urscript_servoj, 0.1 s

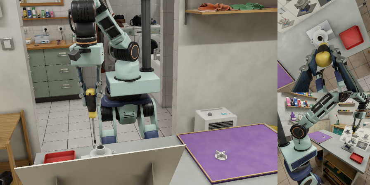R joints 45 44 44 63 -29 84 8, 583 -223 310, 0 0 -100, -25 -97 0, 31. Torso joints 399. Base. Camera 1452 -251 636, -92 20 -34, 22 97 -2
servoj([0.7786, 0.7612, 0.7718, 1.0936, -0.5038, 1.4673, 0.1432])
rq_move(199)
set_torso([0.399])
set_base([0.000, 0.000, 0.0000])

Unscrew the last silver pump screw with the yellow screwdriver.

servoj([0.7255, 0.7544, 0.6848, 1.0585, -0.4484, 1.4682, 0.5299])
rq_move(255)
